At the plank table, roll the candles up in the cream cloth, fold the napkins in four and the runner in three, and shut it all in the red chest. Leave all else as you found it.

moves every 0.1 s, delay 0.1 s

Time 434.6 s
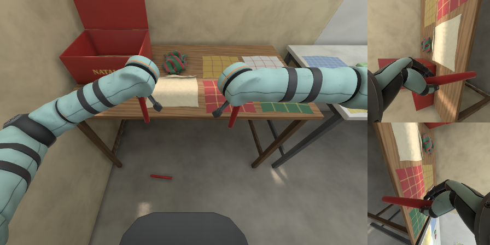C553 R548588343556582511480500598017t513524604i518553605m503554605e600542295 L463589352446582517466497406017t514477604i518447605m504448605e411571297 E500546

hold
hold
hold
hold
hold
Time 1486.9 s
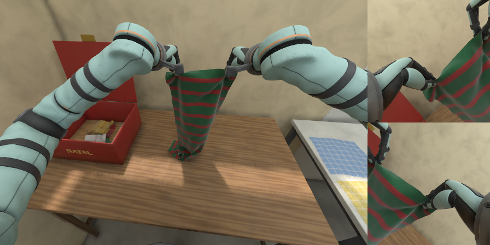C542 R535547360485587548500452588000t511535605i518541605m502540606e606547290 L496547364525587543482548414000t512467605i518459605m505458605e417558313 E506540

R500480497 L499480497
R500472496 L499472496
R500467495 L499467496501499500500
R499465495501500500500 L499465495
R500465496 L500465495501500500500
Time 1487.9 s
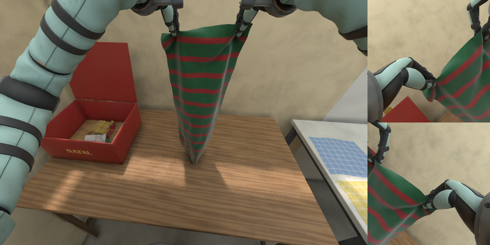C542 R535515357485586549500451587000t511535605i518541605m502540606e600527290 L495515361524586544482549415000t512467605i518459605m505458605e424535314 E506540

R500466496 L499465495
R500466495502501500500 L499465495
R499465495 L500466495e513482498
R499465495 L500466496501500500500
R500466496 L499466496502499500500
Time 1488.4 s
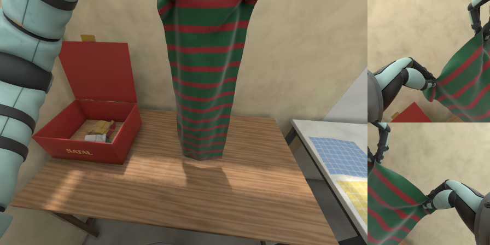C542 R535496356486585550500450586000t511535605i518541605m502540606e594516290 L495496360525586545482550415000t512467605i518459605m505458605e429523313 E506540

R500466496501500500500 L499466495
R500465495 L499465495
R499466495502500500500 L499466495
R499467495 L499467495502500500500
R500473496 L500473496
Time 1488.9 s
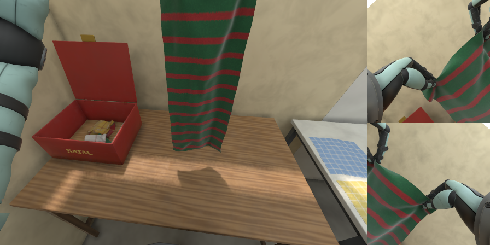C542 R535478354485585551500449586000t511535605i518541605m503540606e586505287 L495478358524585547483551416000t512467605i518459605m505458605e436510308 E506540

R500482497 L500482497
R500491498 L499490498
R499496499
hold
hold
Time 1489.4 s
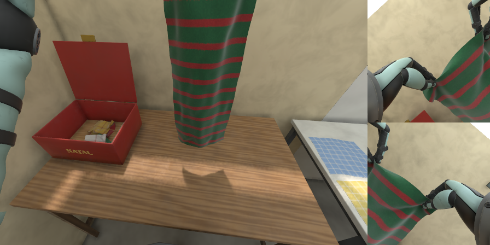C542 R535471354485585551500448586000t511535605i518541605m503540606e583502287 L495472358524585548482552416000t512467605i518459605m505458605e438507307 E506540

hold
E498495
E490477
R500499498 E482455
E477443
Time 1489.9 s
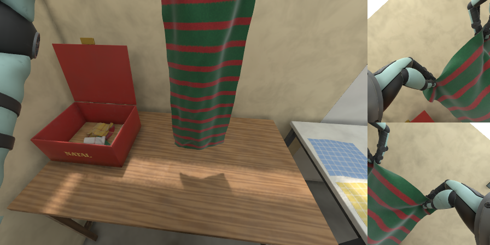C539 R532473354484585551498448585000t511535605i518541605m503540606e582504288 L492473357523584548484552416000t512467605i518459605m505458605e436508305 E505537

E481452
hold
hold
hold
hold
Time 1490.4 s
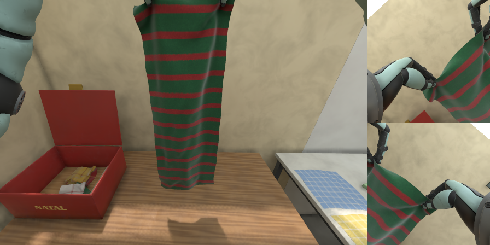C528 R522477354480585550491448585000t511535605i518541605m503540606e577508292 L482477354520584550491552415000t512467605i518459605m505458605e430512298 E500526

hold
hold
hold
hold
hold
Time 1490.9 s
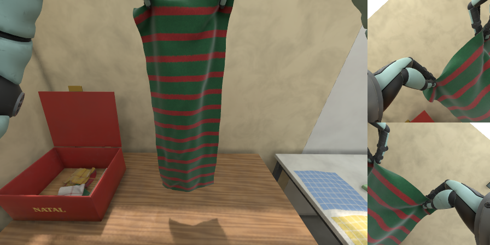C528 R522477354480585550491448585000t511535605i518541605m503540606e577508292 L482477354519584550491552415000t512467605i518459605m505458605e430512297 E500526

hold
hold
hold
hold
hold
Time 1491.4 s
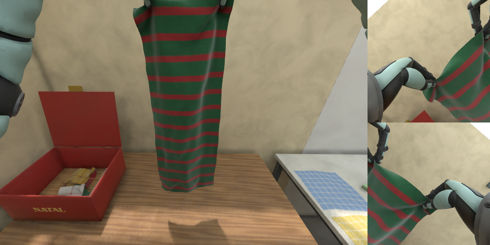C528 R522477354480585550491448585000t511535605i518541605m503540606e577508292 L482477354519584550491552415000t512467605i518459605m505458605e430512297 E500526

hold
hold
E500504
E500523
E500554
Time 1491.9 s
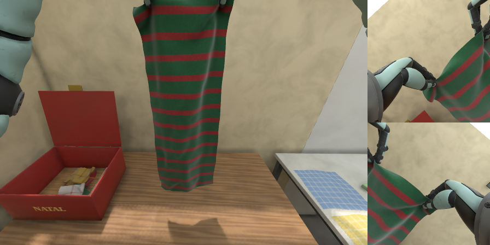C530 R522476354480585550491448585000t511535605i518541605m503540606e577507293 L482476354519584550491552415000t512467605i518459605m505458605e430512298 E500527

E500587
E500611
E500619
E500609
E500583
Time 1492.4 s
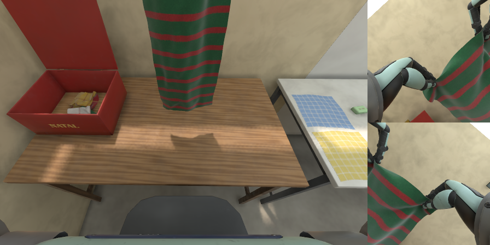C561 R522466361480585550492448585000t511535605i518541605m503540606e577497300 L482466362520584550491552415000t512467605i518459605m505458605e431501305 E500559

hold
hold
hold
hold
hold
hold
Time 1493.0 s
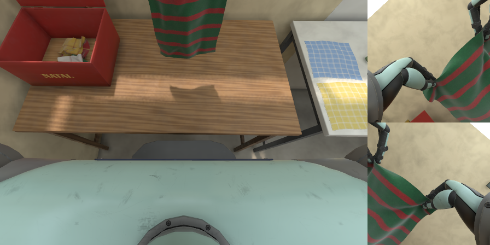C571 R522463365480585550492448585000t511535605i518541605m503540606e577494303 L482463365520584550491552415000t512467605i518459605m505458605e431499308 E500569

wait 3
Le509507506
Le521514511
L501499499e528517512
Le531516510
Le532514507
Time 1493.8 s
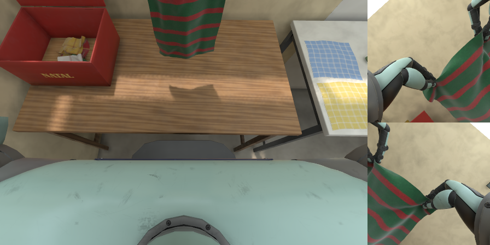C571 R522463365480585550492448585000t511535605i518541605m503540606e577494303 L482463365520584550491552415000t512467605i518459605m505458605e442505313 E500569

L500499498e534513504
Le535510501
Le529507499
hold
L499499498
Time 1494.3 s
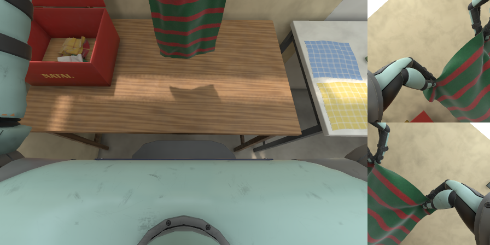C571 R522464365480585550492448585000t511535605i518541605m503540606e577494303 L482463365520584550491552415000t512467605i518459605m505458605e456509313 E500569

hold
hold
hold
hold
R493498499502502500500 L493498501502501500500
